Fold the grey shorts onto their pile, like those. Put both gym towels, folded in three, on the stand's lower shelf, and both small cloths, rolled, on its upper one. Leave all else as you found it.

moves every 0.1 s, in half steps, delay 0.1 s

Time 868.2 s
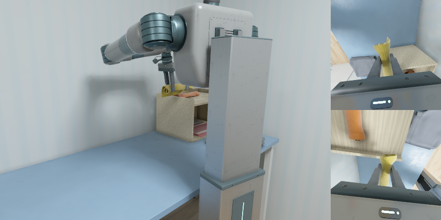C512 R531549639488598488570500428032e623486633 L508549616515598515430500571030e430494556

hold
B500499500
B500497500
B501496500
B501495500
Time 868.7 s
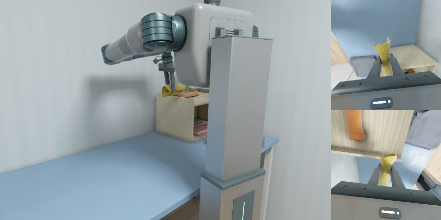C512 R532549639488598488570500428032e624486634 L508549616515598515430500571030e431494556

B501493500
B501492500
B502491500
B502491499
B501491500
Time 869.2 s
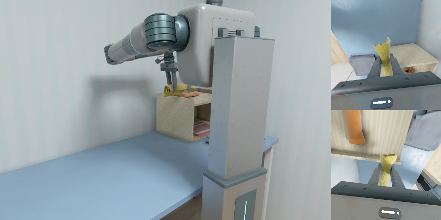C512 R535549642488598488570500428032e627486636 L512549619515598515430500571030e434494559

B501490500
B502490500
B502490500
B502490500
B501489500
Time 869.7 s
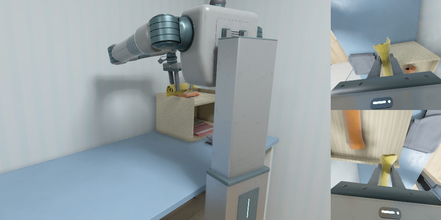C512 R539549645488598488570500428032e631486640 L516549622515598515430500571030e438494562

B501490500
B501491500
B502492499
B502492500
B501493500
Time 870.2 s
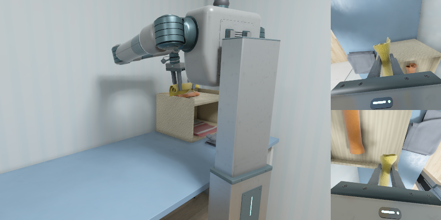C512 R543549649488598488570500428032e635486643 L520549626515598515430500571030e442494566

B501494500
B501496500
B501497500
hold
hold
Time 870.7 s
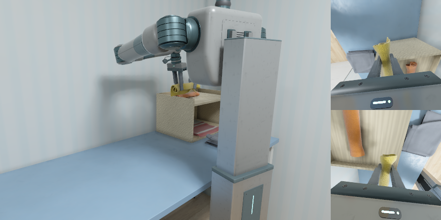C512 R545549651488598488570500428032e637486645 L522549628515598515430500571030e444494568

B500499500
B500498500
B500497500
B501495500
B501494500
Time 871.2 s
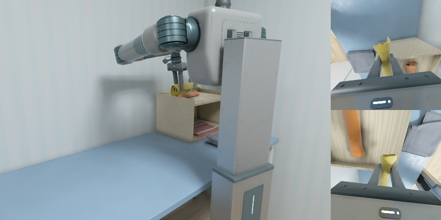C512 R546549651488598488570500428032e638486646 L523549628515598515430500571030e445494568

B501493500
B501492500
B501491500
B501491500
B502491500
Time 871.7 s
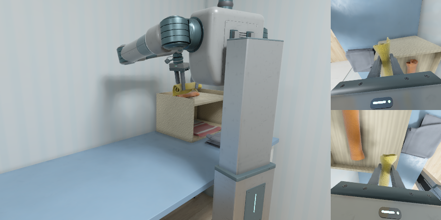C512 R549549654488598488570500428032e641486648 L526549631515598515430500571030e448494571

B502490500
B502490500
B502490500
B502490500
B501489500
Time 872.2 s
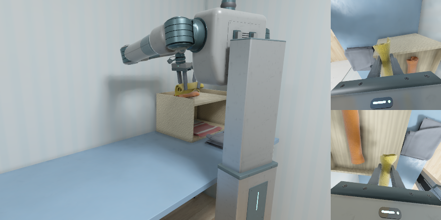C512 R553549658488598488570500428032e645486652 L530549635515598515430500571030e452494574

B501490500
B501491499
B501492499
B501493500
B502494501
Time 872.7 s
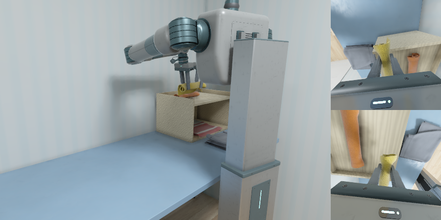C512 R557549661488598488570500428032e649486655 L534549638515598515430500572030e456494578

B501494500
B501495500
hold
B500499500
hold
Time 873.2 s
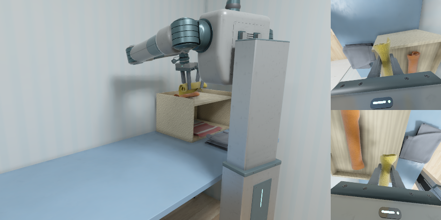C512 R559549663488598488570500428032e651486657 L536549640515598515430500571030e458494580

B500499500
B501498500
B501497500
B501496500
B500495500
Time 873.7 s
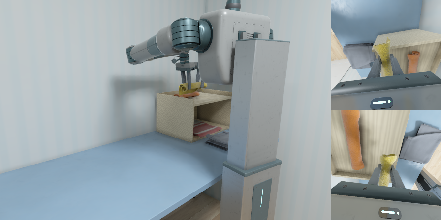C512 R559549663488598488570500428032e652486658 L536549640515598515430500571030e459494580

B501494500
B501493500
B501492500
B501492500
B502491500
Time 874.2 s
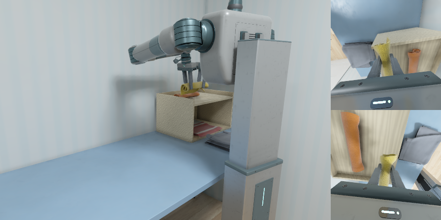C512 R562549665488598488570500428032e655486660 L539549642515598515430500571030e461494582

B502491499
B501490500
B501490500
B502489500
B502489500
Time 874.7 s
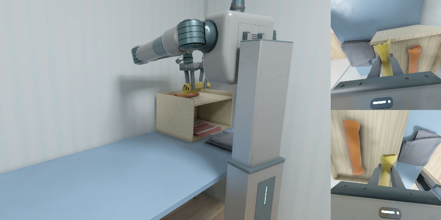C512 R566549669488598488570500428032e659486663 L543549646515598515430500571030e465494586

B502489500
B502490500
B502490500
B501490500
B501490500
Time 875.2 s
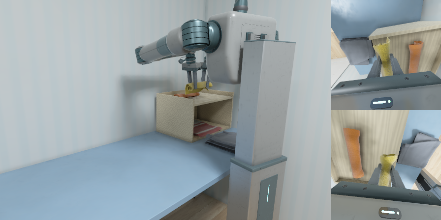C512 R571549673488598488570500428032e663486667 L548549650515598515430500572030e470494590

B501491500
B502492499
B501493499
B501493500
B501494501
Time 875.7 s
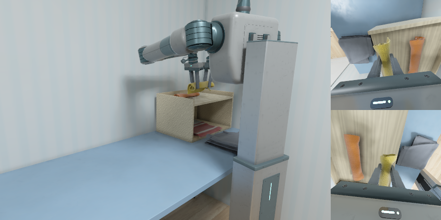C512 R575549676488598488570500428032e667486670 L552549653515598515430500572030e473494593

B501495500
B501496500
B501496500
hold
hold
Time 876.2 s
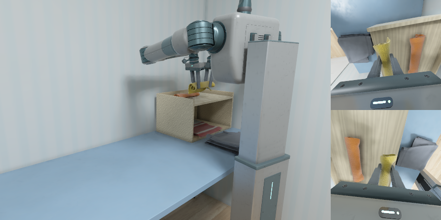C512 R577549677488598488570500428032e669486672 L553549655515598515430500572030e475494595

B500498500
B500495500
B501494500
hold
hold
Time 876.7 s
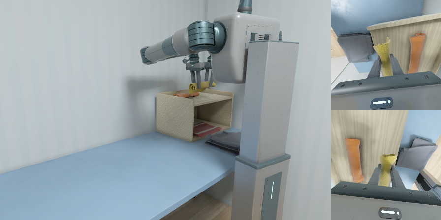C512 R578549678488599488570500428032e670486673 L555549655515598515430500572030e477494596

hold
hold
hold
hold
hold
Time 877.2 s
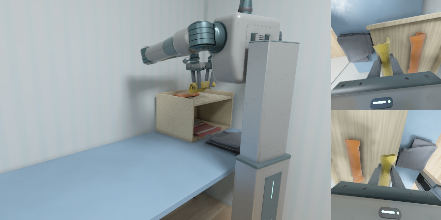C512 R578549679488599488570500428032e670486673 L555549656515598515430500572030e477494596

hold
hold
hold
hold
R504508498 L502508497
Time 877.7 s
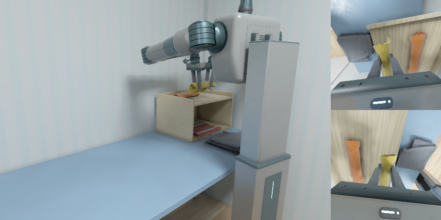C512 R578549679488598488570500428032e670486673 L555549656515598515430500572030e477494596

R508518499 L508518499
R514526501 L514526501
R514528501 L514528501
R514528501 L514528501
R513528500 L511528499
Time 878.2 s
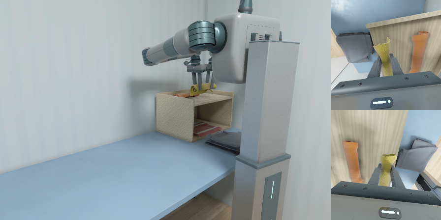C512 R580553679488598488570500428032e672487672 L557553656515598515430500572030e479496596

R510528500 L510528500
R507528501 L507530501
R503528502 L503530505
R498530506 L499530507
R493528509 L494526508
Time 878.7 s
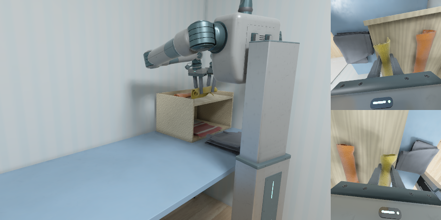C512 R582559680488598488570500428032e674490671 L559559657515598515430500572030e481500597

R487524513 L487524510
R484520513 L482520513
R480516515 L479518517
R479514517 L479514517
R478512518 L478514518
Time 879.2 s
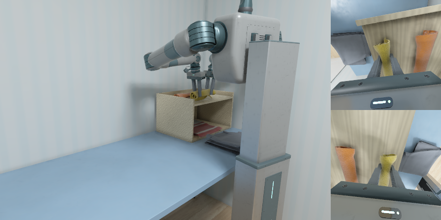C512 R580565683488598487570499428032e671493672 L557565660515598515430500572030e481503596

R478512518 L478512518
R478512518 L478512518
R478512518 L478512518
R478510518 L479510517
R486506512 L484506510
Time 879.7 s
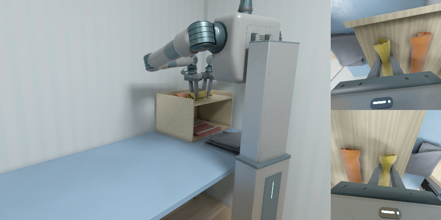C512 R575568688488598487570499428032e665495673 L552568665515598515430500572030e481504596

L492502504
hold
hold
R500498497
L500498497
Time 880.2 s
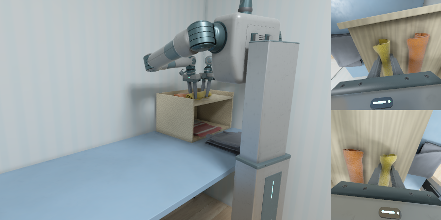C512 R574569690488598488570500428032e663495673 L550569667515598515430500572030e481505596

L498500499
R496502499 L497502500
R496504502 L496504499
R496504502 L494506501
R496504502 L494506501
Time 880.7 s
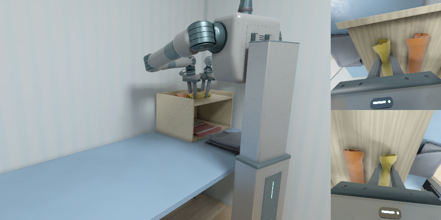C512 R573570690488598488570500428032e663496673 L550570667515598515430500572030e481505596

R494506501 L493506502
R494504501
hold
L498500499
hold
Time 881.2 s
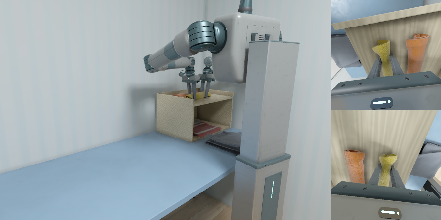C512 R572571691488598488570500428032e662496674 L549571668515598515430500572030e481506595

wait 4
R498498496 L498498496
R497498495
hold
R498498496
hold
hold
R500496497500500500507 L500496497500500500507
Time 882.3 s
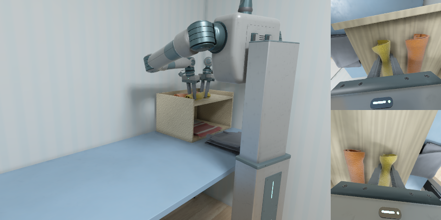C512 R572571691488598488570500428032e661496674 L549571668515598515430500572030e481506595

R500494497500500500514 L500494497500500500514
R500492497 L500492497
R501490496500500500506 L500492497500500500507
Re496494502 L501492496
R501492496500500500507 L501492496500500500507
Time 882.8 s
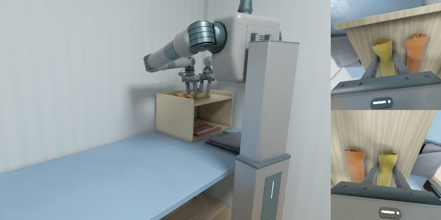C512 R572570691488598487570499428052e661496674 L549570668515598515430500572051e481505595

R501492496 L501492496
R501492496500500500507 L501492496500500500507
R499492494 L501492496
R499492494500500500507 L499492494500500500507
R499490494 L499492494
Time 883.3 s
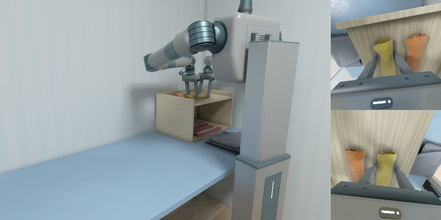C512 R572569690488598487570499428073e662495674 L549569668515598514430500572073e481505596

R501490496500500500507 L499490494500500500508
R500488497 L501490496
R500488497500500500505 L500488497503500500505
R501482498 L499482494
R504474498 L496474492
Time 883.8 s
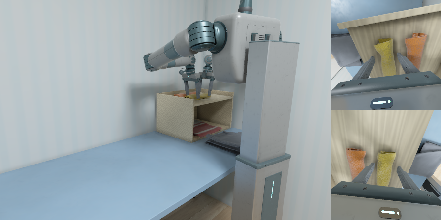C512 R572567690488598487570499428085e662494674 L549567668515598515430500572085e481504596

R506462499 L495464491500500500500
R506456499501500498505 L493456489500500500505
R506450502 L492450488e490470503
R506452502 L492452488e490468503
R504464501500500500500 L493464489
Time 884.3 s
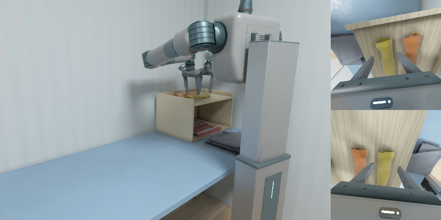C512 R574560691488599488570499428090e663491674 L548560666515598515430499572090e478500595

hold
hold
hold
hold
R502494507498500503503 L482492488502500497503
R503490518496500505506 L463488476505500494506
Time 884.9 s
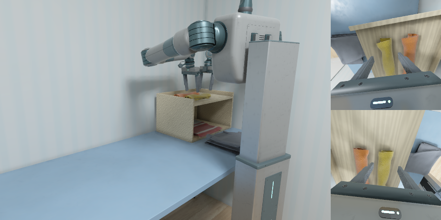C512 R574557692488598487570499428090e664489674 L548557666515598515430499572090e477497595

R504486527494498508500 L447484468507498491500
R503484528494498508503 L441482465509498489503
R505486532494498508500 L439482467512498489500
R505486535494500508503 L441482468512500489503
R506490538491500511500 L443484469513500487500
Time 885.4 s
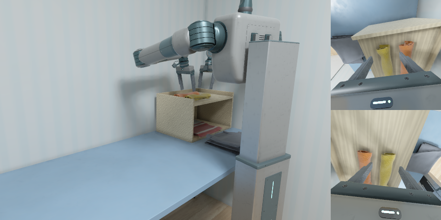C512 R575554697484597483570500429099e665489674 L538554660520596520430500571099e466499586

R506490538490500513504 L441486471515500484504
R505494542487500513500 L440490473518500481500
R503494544486500514504 L439490474519500479504
R502496545486500514500 L439492474520500478500
R503496544486500514500e471506505 L441492478522500479500
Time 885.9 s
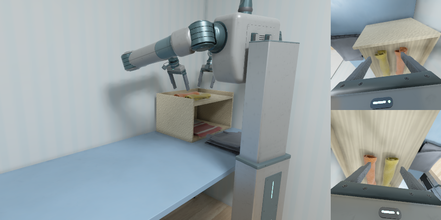C512 R576553706476594475571500429110e663491674 L526551655531590531429500571110e452503569

R503498531491500511500 L457492483517500485500
R502498517 L478496490509500492500
hold
hold
hold
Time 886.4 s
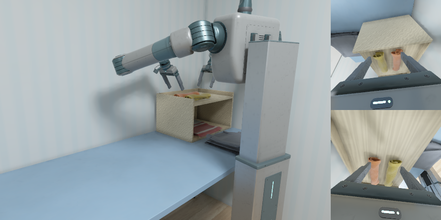C512 R576553712469590469571500429110e661491675 L518551653539583540429500571110e445508555

hold
R499496494500500500500
hold
B496499500
R500498497 B488498500
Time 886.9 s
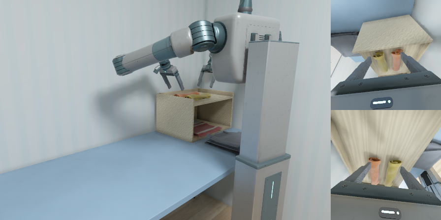C512 R577553712469590469571500429110e661491675 L518551653539583540429500571110e445508555

B479496500
B471494500
L506492489 B463492500
B456491500
B450489500
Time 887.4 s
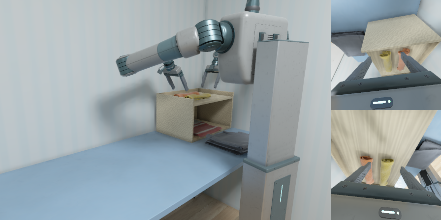C512 R585553703469590469571500429110e670491665 L526551643540583539429500571110e454507546

B445488500
B440488500
B436487500
B433486500
B431486500
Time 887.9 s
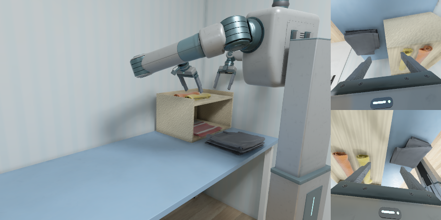C512 R606553681469590469571500429110e691491643 L548551621539583539429500571110e475508523

B431486500
B432485500
B433486500
B436487500
R500498497 B440487500
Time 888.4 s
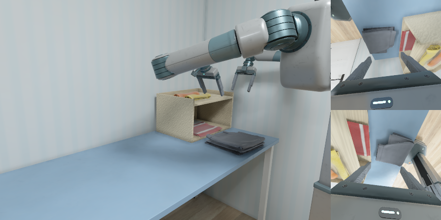C512 R632553653469590469571500429110e716491615 L574550593539583540429500571110e501508496

B444488501
B449490501
B456491500
B463492499
B471494500
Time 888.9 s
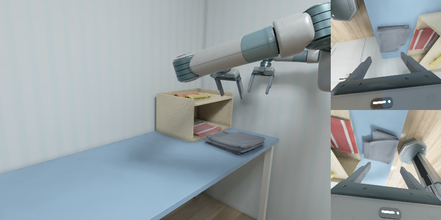C512 R653553630469590469571500429110e736492593 L595550571539583540429500571110e522508474

B479496500
B487497500
hold
hold
hold
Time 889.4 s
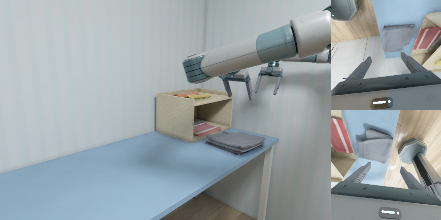C512 R660553623469590469571500429110e743492586 L602550563539583540429500571110e529508466

hold
hold
hold
hold
hold
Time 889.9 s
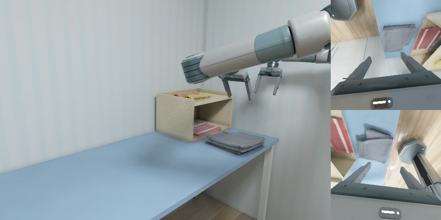C512 R660553623469590469571500429110e744491586 L601550563539583540429500571110e528508466

hold
hold
hold
hold
hold
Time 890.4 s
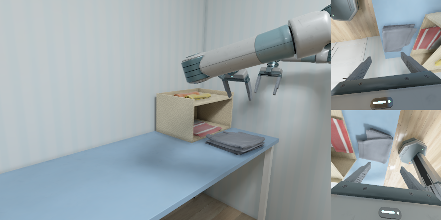C512 R659553624469590469571500429110e744491586 L601551564539583540429500571110e529508466

hold
hold
hold
hold
hold
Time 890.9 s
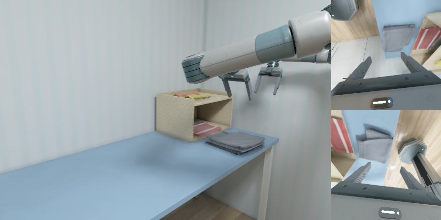C512 R660553623469590469571500429110e744491586 L601550564539583540429500571110e529508466

done
